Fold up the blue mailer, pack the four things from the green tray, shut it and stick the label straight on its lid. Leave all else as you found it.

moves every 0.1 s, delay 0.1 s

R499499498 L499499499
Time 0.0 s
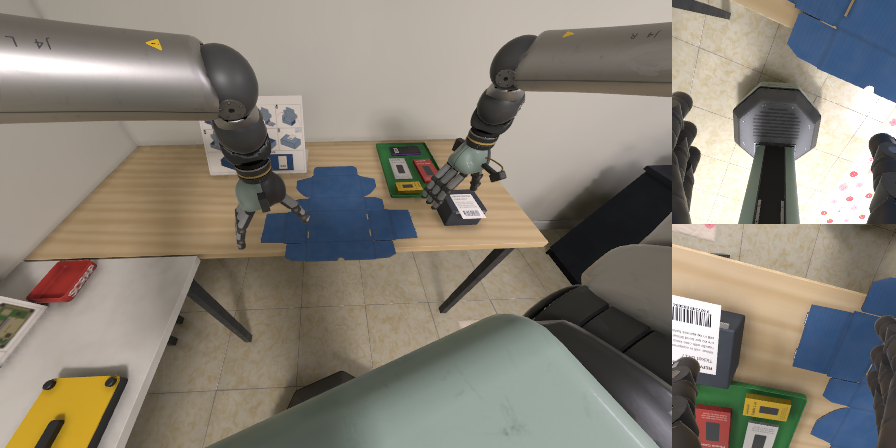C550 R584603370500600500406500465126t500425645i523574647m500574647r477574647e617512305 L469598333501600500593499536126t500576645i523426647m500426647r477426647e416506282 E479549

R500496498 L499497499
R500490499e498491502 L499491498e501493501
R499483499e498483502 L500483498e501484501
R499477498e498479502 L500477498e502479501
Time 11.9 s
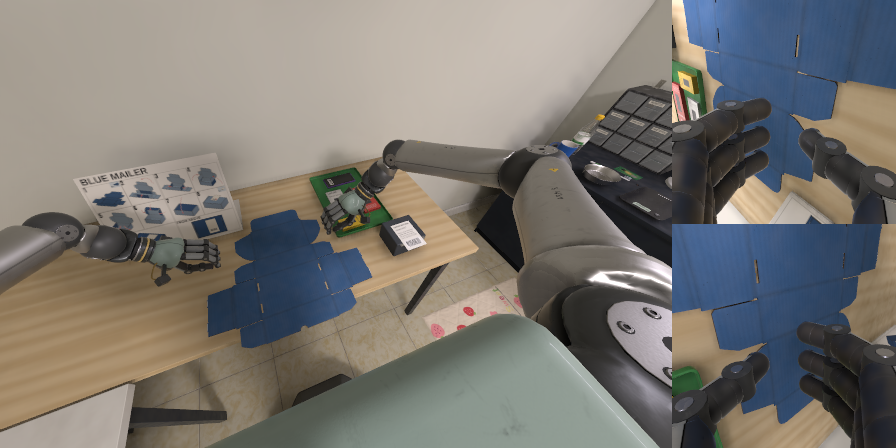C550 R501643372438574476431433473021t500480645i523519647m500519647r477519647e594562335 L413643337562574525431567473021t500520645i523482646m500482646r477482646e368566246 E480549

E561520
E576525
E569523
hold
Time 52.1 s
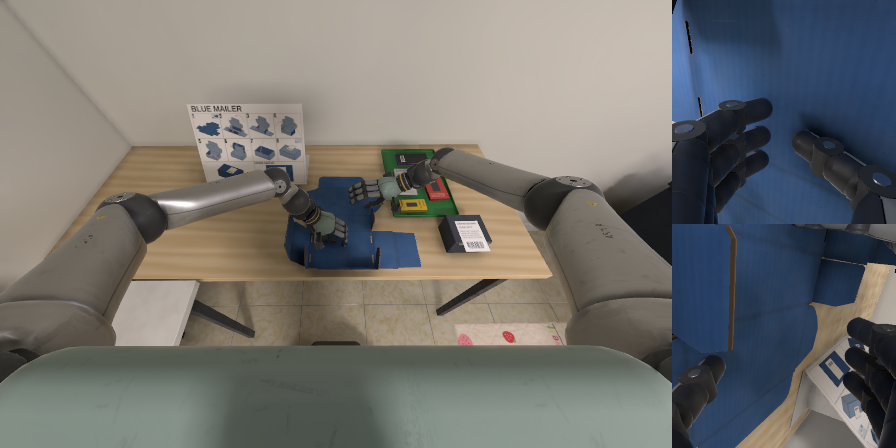C556 R527656381419558501443421479091t500445645i523554647m500554647r477554647e601576312 L506668349550586500414550502015t500515642i523482646m500482647r477482647e410584310 E500556

hold
hold
Lt500534507
hold
R500501500
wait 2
R500500501
hold
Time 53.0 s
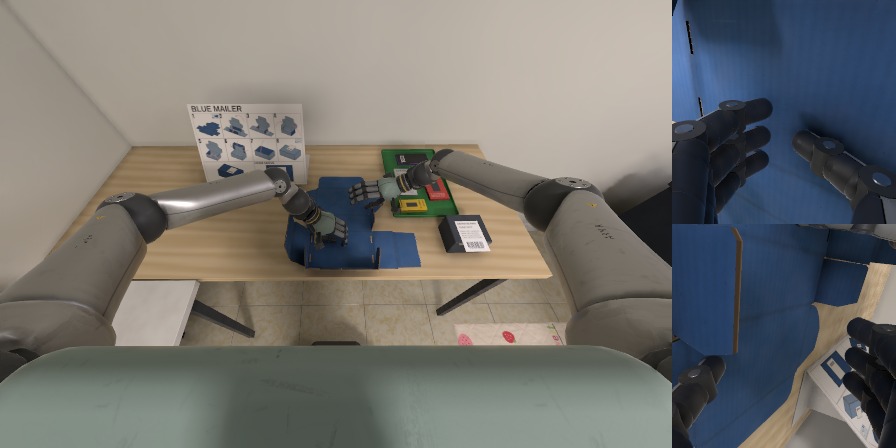C556 R527656381419559501442421479091t500445645i523554647m500554647r477554647e601576312 L506668349550586500414550502016t500515642i523482646m500482647r477482647e410584310 E500556

R500500495 Lt500534506
R500498486
R501495483501499501500 Lt500535506
R501492486503498503500
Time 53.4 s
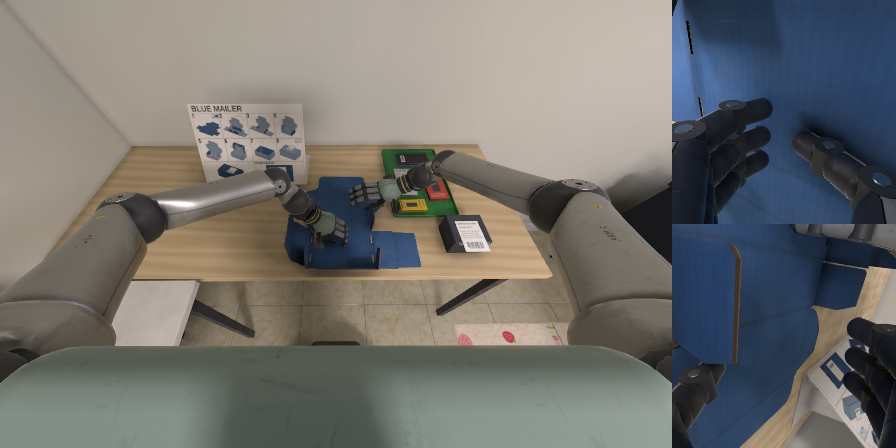C556 R527656379419559501442421479091t500445645i523554647m500554647r477554647e604577310 L506668349551586500414551502016t500515642i523482646m500482647r477482647e410584310 E500556

R501490489504497504500
R502488487505496504500
R502486482506495505500
R503484477507495506500t500500499
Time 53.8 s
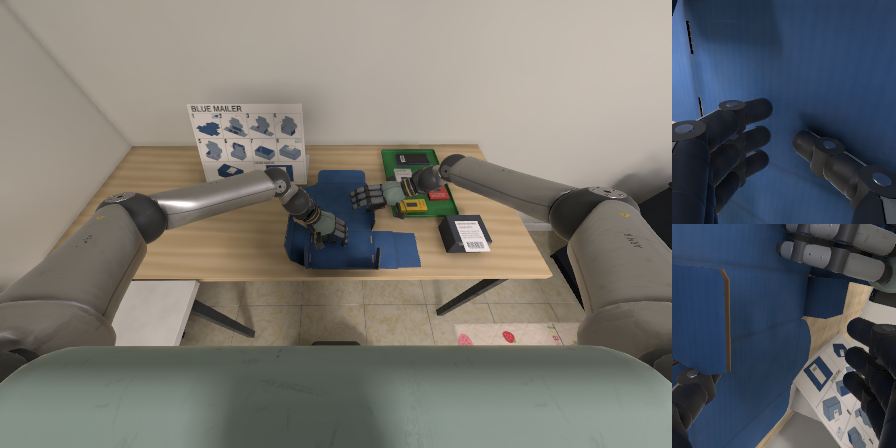C556 R528651373416555501447420471093t500444645i523554647m500554647r477554647e611576306 L506668349550586500414550502016t500515642i523482646m500482647r477482647e410584310 E500556

R503485473508495507500
R504488468509494508500t500502500
R505493463513493509500t500502500 Lt500535506
R506500460518492511500t500502500
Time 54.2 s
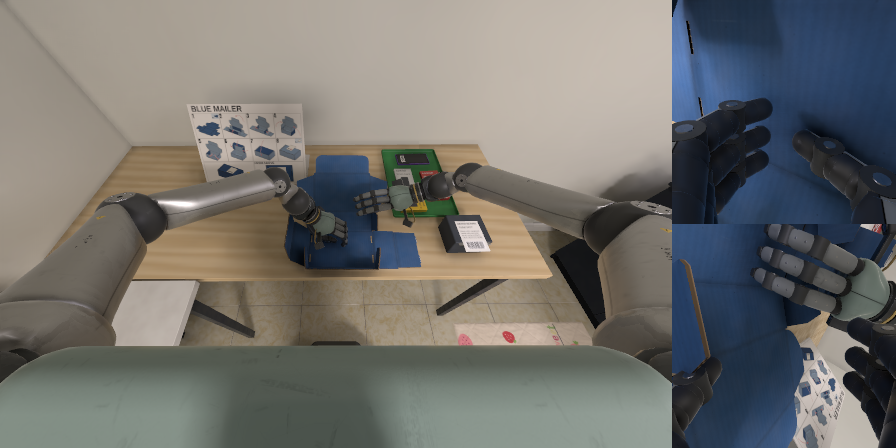C556 R530644363411546501458421456094t500443644i523554647m500554647r477554647e622576297 L506668349550586500414550502016t500515642i523482646m500482647r477482647e410584310 E500556

R506507459522490511500t500502500e519505473
R506514461525490511500e513506479
R506520467532488509500e507509484 Lt500535506
R507525474542486506500e502509492
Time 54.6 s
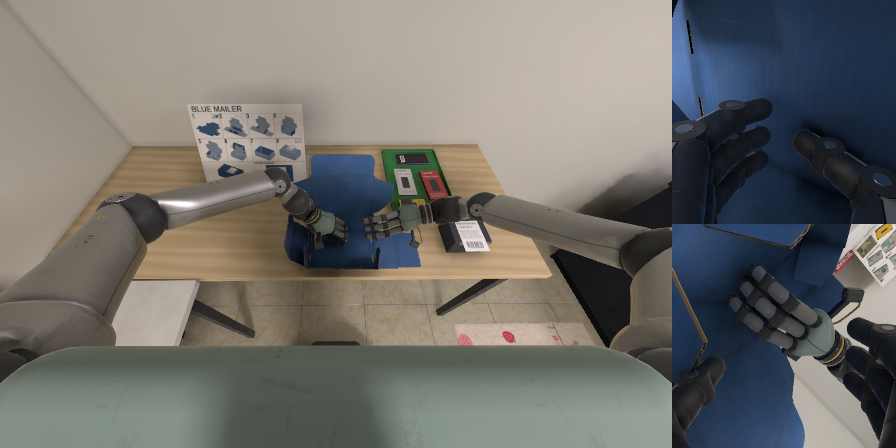C556 R532645347405532502477437426091t500446644i523554647m500554647r477554647e630577286 L506668350550586500414550502016t500516642i523482646m500482647r477482647e410584310 E500556

R505522484537489503500t500498501 Lt500535506
R502513493517495501500
Rt500498501
Rt500499500
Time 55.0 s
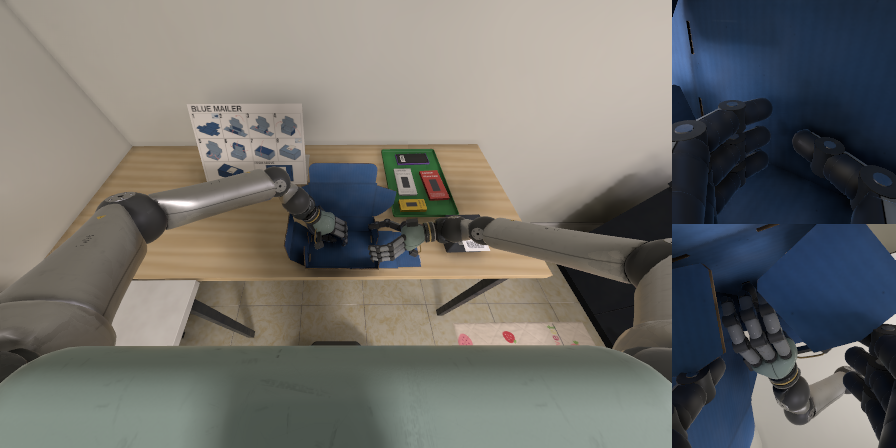C556 R534651340403526502493480402092t500445645i523554647m500554647r477554647e631579284 L506668350550586500414550502016t500516642i523482646m500482647r477482647e410584310 E500556

Rt500499500
R500504500t500503500i500497500m500497500r500497500
R500505502497500500500t500507500i500494500m500494500r500494500
R500505504t500510500i500490500m500491500r500491500
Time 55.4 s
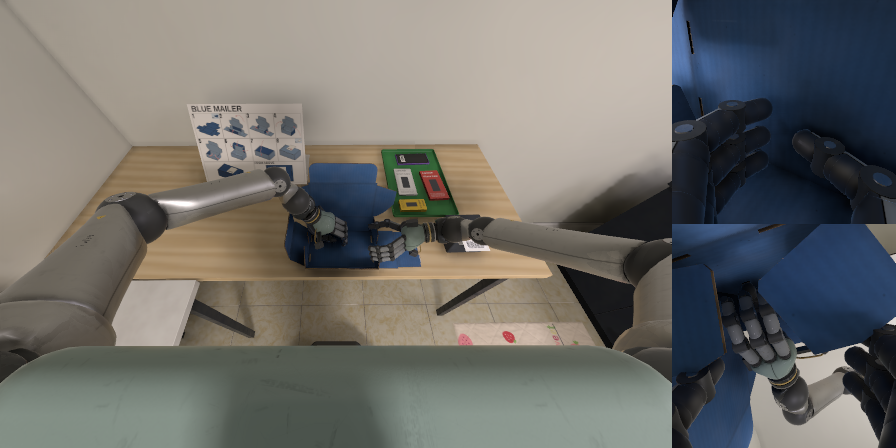C556 R534652340403526501493480402090t500445645i523553647m500553647r477553647e631579284 L506668350550586500414550502016t500516642i523482646m500482647r477482647e410584310 E500556

R499506504497500500500t500510500i500489500m500489500r500489500
R499506504i500501500m500489500r500489500
R500506503497501500500t500505500m500488500r500488500
R500507503t500504500m500488500r500488500
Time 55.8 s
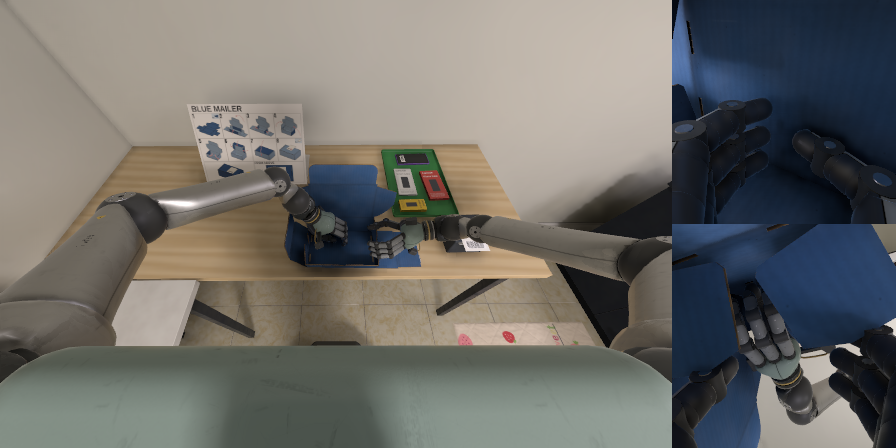C556 R534652342403526501493478403067t500456645i523548647m500541647r477541647e630580285 L506668350550586500414550502016t500516642i523482646m500482647r477482647e410584311 E500556

R500507503498500500500t500505500m500495500r500495500
R500507503t500504500m500495500r500495500
R500508503499500500500t500505500
R500508503t500505500
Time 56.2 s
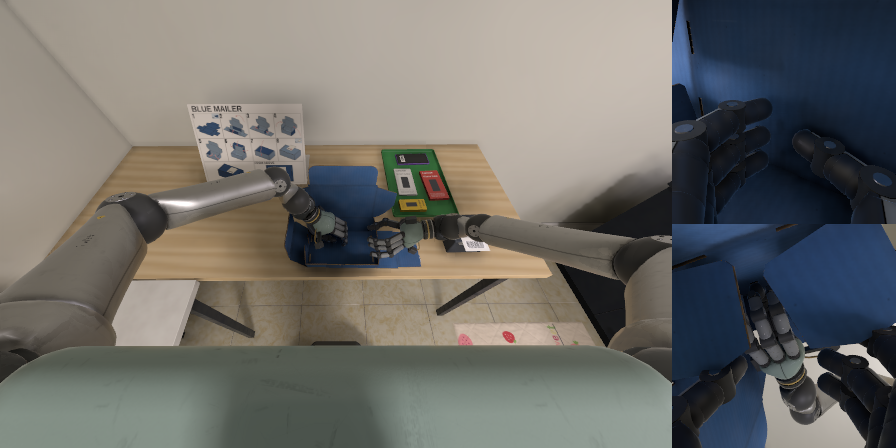C556 R534652344403526501493478403052t500463645i523552647m500533647r477533647e629580286 L506668350550586500414550502016t500516642i523482646m500482647r477482647e410584311 E500556

R500508501499500500500t500511498i500492500m500494499r500494499
R500508500t500521494i500484500m500488497r500488497
Rt500528490i500479499m500484496r500484496
R499508499t500520493m500490497r500490497 Lt500536506
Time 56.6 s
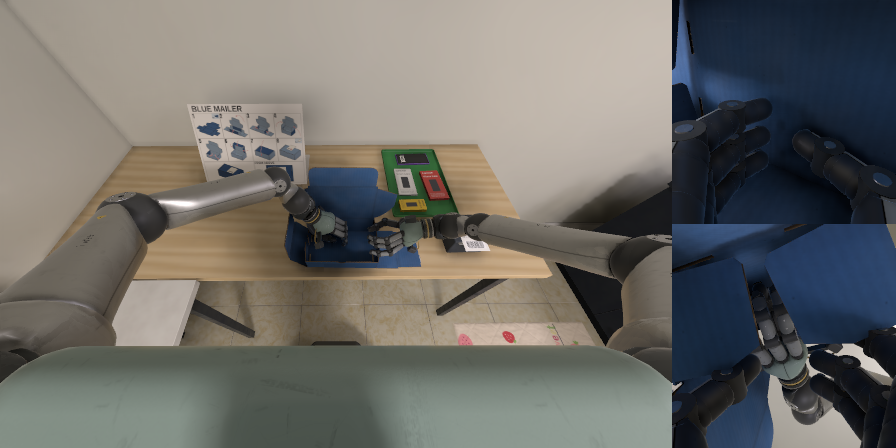C556 R534653344403526501493477403029t500477642i523545646m500524645r477524645e629581287 L506668350550586500414550502016t500516642i523482646m500482647r477482647e410584311 E500556

Rt500504499m500499500r500499500
R500509498t500490504i500496500m500506502r500506502
R500510498t500482507i500491501m500508503r500508503
R500511497t500481506i500495502m500509503r500509503
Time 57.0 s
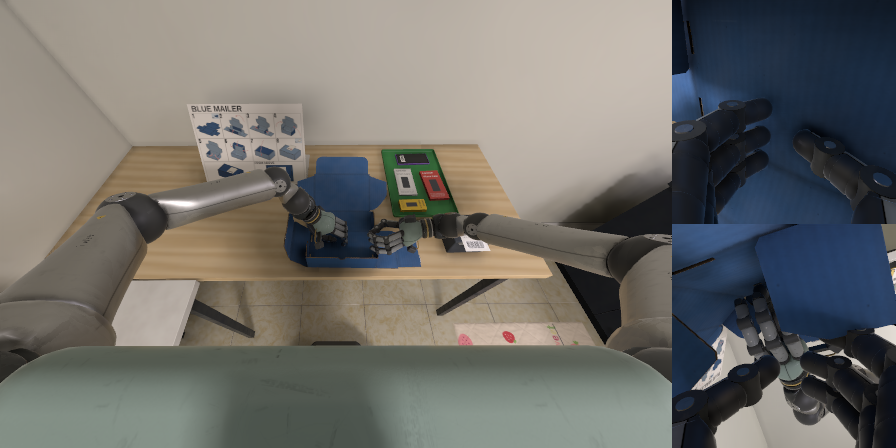C556 R534653345403525501493476403018t500486640i523532645m500521645r477521645e628581287 L506668350550586500414550502016t500516642i523482646m500482647r477482647e410584310 E500556

Rt500484504i500498502m500509502r500509502
Rm500506500r500506500
hold
R500500501500500500500i500499500 L500500501500500500500
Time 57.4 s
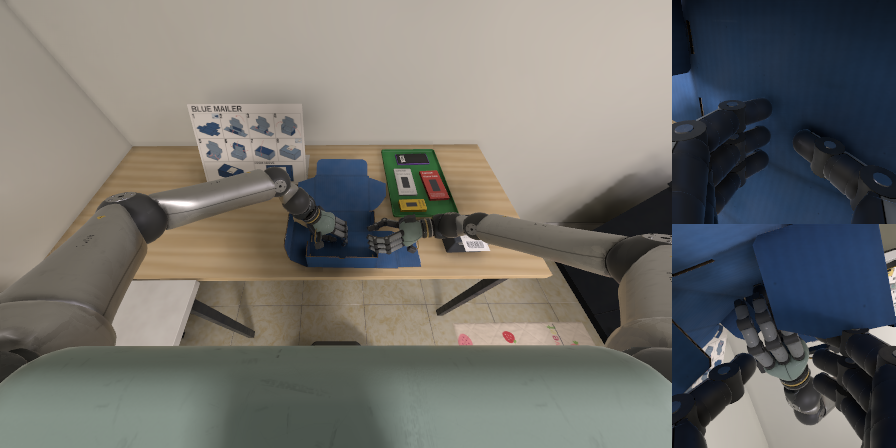C556 R534653345403525500493476403043t500469645i523531647m500530647r477530647e628581287 L506668350550586500414550502016t500516642i523482646m500482647r477482647e410584311 E500556

Rt500499500m500501500r500501500
L497505500
Lt500527503
Ri500500499 Lt500525502
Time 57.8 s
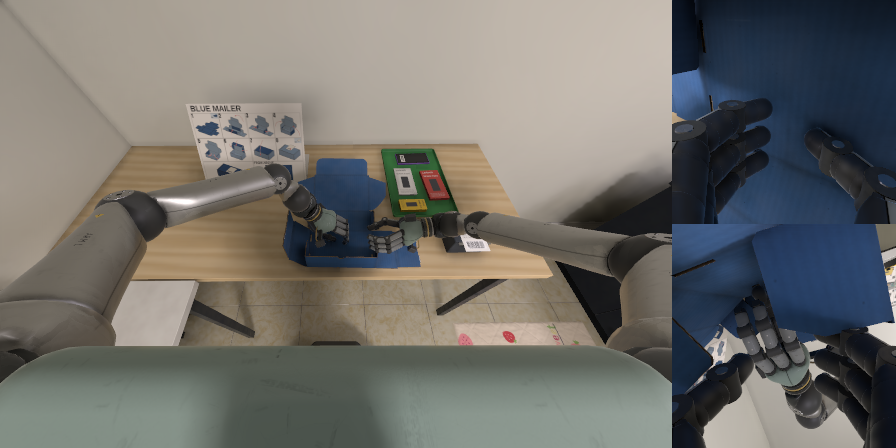C556 R534653344403525500493475404046t500468645i523530647m500531646r477531646e628581286 L507665349551586500414551502025t500525646i523482646m500482647r477482647e410583310 E500556

R498503498 Lt500523502
R498508496502500500500 Lt500521502
R499511494503500500500i500501500 Lt500519503
Lt500518503
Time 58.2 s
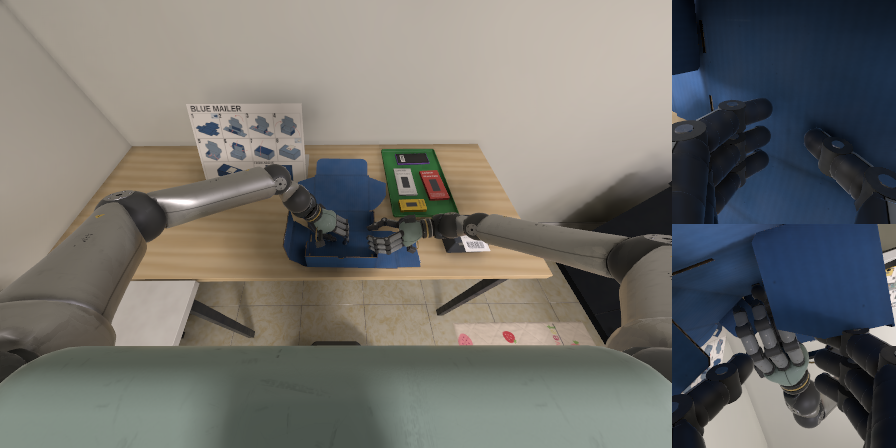C556 R534653344403525500494477403046t500468645i523530646m500531646r477531646e628581286 L507666350551586500414551502025t500524646i523482646m500482647r477482647e410584310 E500556

R500511494 Lt500517503
R500511495 Lt500516503
Ri500502500 Lt500515503
R500508495t500498500i500505501m500502500r500502500 Lt500514503
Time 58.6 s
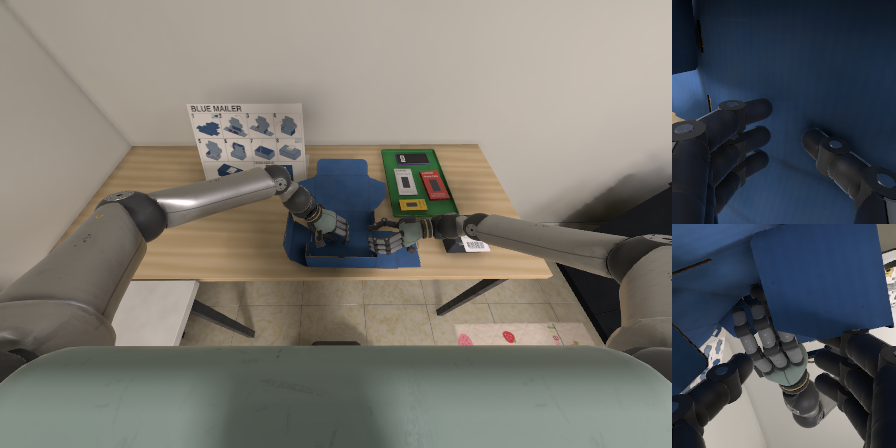C556 R534653344403525500494476403046t500468645i523529646m500531646r477531646e628581286 L507666350551586500414551502023t500523646i523482646m500482647r477482647e410584310 E500556

R500498496t500494500i500509501m500506500r500506500 Lt500514503
R499488498501501500500t500491500i500514500m500509500r500509500 Lt500513503
R497481505497503500500t500489500i500517499m500511500r500511500 Lt500513503
R495478511491505498500t500488500i500513499m500512500r500512500
